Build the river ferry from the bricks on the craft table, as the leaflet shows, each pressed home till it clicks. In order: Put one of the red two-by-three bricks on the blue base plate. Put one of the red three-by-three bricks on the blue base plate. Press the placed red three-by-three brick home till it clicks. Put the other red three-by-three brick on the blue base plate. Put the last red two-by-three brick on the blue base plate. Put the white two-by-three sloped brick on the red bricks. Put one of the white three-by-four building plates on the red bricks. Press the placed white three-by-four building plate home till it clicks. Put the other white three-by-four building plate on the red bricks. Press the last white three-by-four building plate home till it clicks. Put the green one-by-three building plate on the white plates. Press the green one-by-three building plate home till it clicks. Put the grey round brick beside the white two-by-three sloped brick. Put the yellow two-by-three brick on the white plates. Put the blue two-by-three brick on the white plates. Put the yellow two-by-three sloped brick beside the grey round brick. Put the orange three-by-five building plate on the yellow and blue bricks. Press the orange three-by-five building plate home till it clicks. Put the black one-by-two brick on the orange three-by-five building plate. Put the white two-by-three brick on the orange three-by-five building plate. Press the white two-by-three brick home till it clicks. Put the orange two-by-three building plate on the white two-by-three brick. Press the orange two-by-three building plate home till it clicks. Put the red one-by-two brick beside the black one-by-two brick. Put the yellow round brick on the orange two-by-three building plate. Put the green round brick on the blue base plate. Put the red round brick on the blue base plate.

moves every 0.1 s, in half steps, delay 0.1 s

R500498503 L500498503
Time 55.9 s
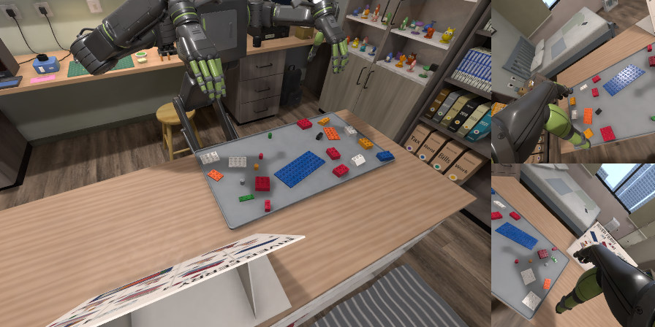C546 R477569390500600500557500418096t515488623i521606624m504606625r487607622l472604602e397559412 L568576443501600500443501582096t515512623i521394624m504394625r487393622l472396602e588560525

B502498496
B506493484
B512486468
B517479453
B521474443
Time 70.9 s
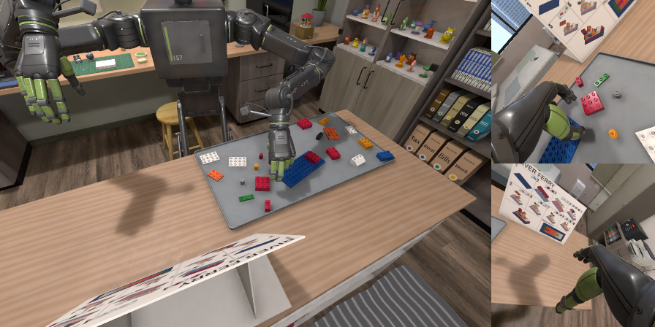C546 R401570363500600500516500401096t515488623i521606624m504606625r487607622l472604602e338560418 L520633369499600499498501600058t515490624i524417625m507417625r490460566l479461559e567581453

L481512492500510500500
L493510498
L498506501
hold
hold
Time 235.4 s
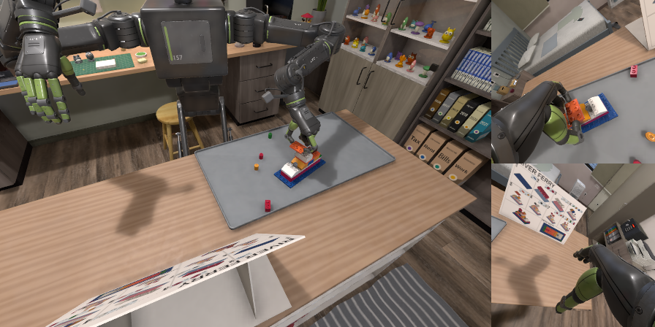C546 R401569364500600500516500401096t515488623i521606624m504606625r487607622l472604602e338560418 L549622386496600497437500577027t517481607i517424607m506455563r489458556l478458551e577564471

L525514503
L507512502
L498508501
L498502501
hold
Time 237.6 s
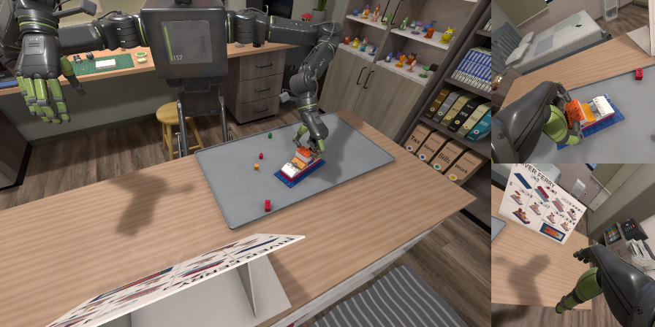C546 R401570363500600500516500401096t515488623i521606624m504606625r487607622l472604602e338560418 L552627386484598486437500578028t516482607i517423607m506455563r489458556l478458551e579566480

L500496503t501502501
L500486503t501501500m500501504r500500503l501502502
L502478499502500499500t500501500i499500500m500501506r500501504l500501502
L513482480510500487500m500500507r501503504l501502505
L522492466518500474500m500500506r500501505l500500504e486492435
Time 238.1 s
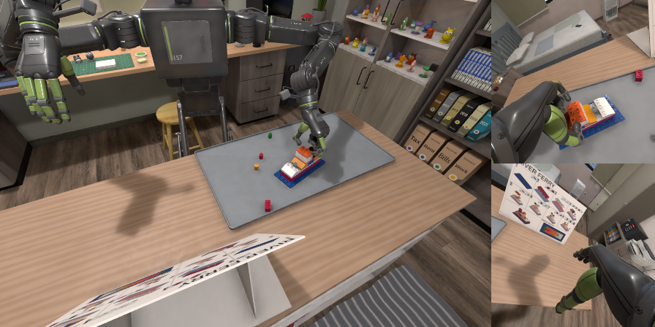C546 R401569364500600500516500401096t515488623i521606624m504606625r487607622l472604602e338560418 L553624385487599490437500578031t516484607i516421607m506456568r490459560l478460554e579565477

L519496468517500477500m500500505r500500504l500501502e485492441
L513498480512500486500m500500504r500500504l500500502e489494463
L505504494505500494500r500500502
L501508502500500497500r500500502l501500502
L501514504
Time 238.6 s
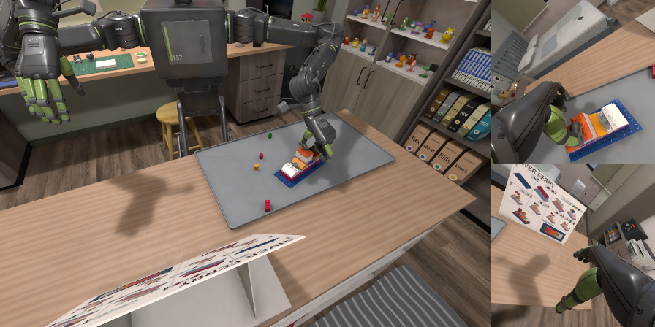C546 R401569364500600500516500401096t515488623i521606624m504606625r487607622l472604602e338559418 L557625380500600499438501578031t516484607i516421607m506456574r490459565l478460558e577564468

L498518504l501500501
L498524504l500500501
L498526504t500501500
L501528504
L501530504t501503501
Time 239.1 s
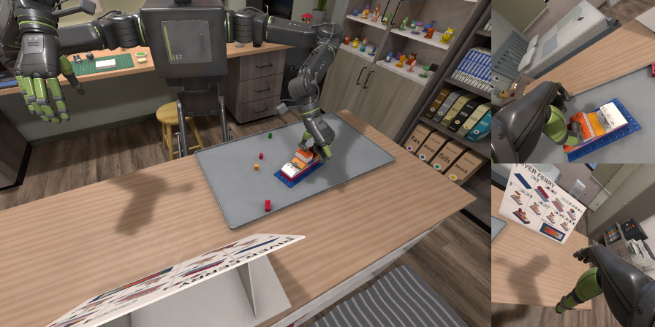C546 R400569364500600500516500401096t515488623i521606624m504606625r487607622l472604602e338560418 L556626380499600498438501578029t515482606i516421607m506456574r490459566l478460559e576565468

hold
hold
L501514504t502504501
L501500504
L498488501500498497500t501505501
L490478497498496497500t501497500i501506500
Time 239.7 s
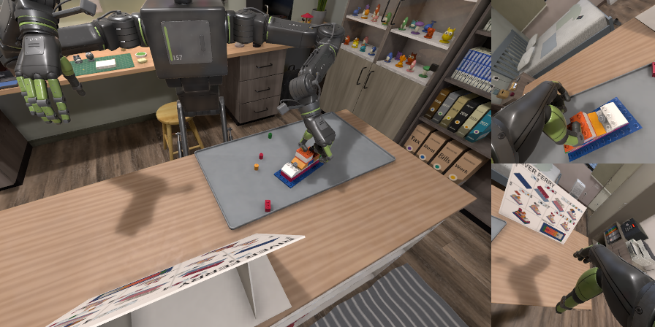C546 R401570363500600500516500401096t515488623i521606624m504606625r487607622l472604602e338560418 L557626380499600500437499578032t516486607i516421607m506456574r490459566l478460559e576564468

L474474482496486498500t500492500i500503500
L456480466499474498500t500491498i501507498m500500498r500500499l501500499
L438488444502462499500t501493499i501505500m500500501r500500501l501500501e450498398
L427496430500454500500t500498500m500500501e427496377
L420498425500450500500i500504501r500500501
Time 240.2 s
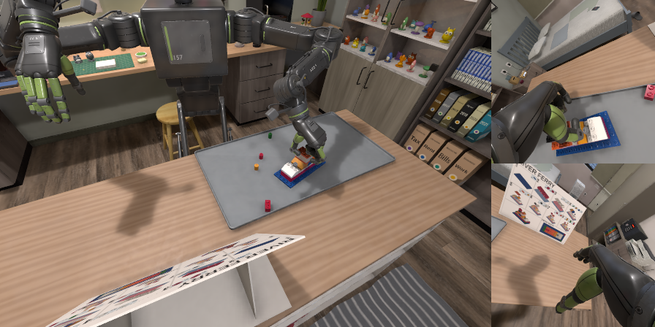C546 R401570363500600500516500401096t515488623i521606624m504606625r487607622l472604602e338560418 L544622368500600499418500558018t517476606i517430607m506456574r490459566l479461560e566564447

L420500428500448500500
L419510431500448500500t500497499
L423524433500452500500t500498499i500502500
L434546443500460500500t501492497i501508497m500500497r500500497l500500498
L448562454499468498500t500499499i500502499m500500499r500500499l500500499
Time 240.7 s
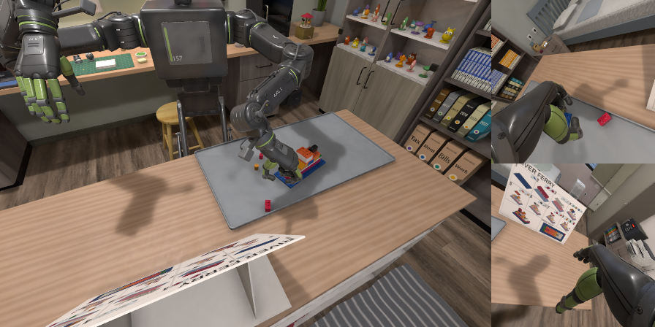C546 R401570363500600500516500401096t515488623i521606624m504606625r487607622l472604602e338560418 L523628349499600500401499516013t517473606i518435607m506456574r490459566l479460560e534570422

L469560473499480498500t501500501i500498501m500500501
L489546488499490498500i499496502m500500502r500500501l500500501
L502530499t500501501
L501516502
L502506503
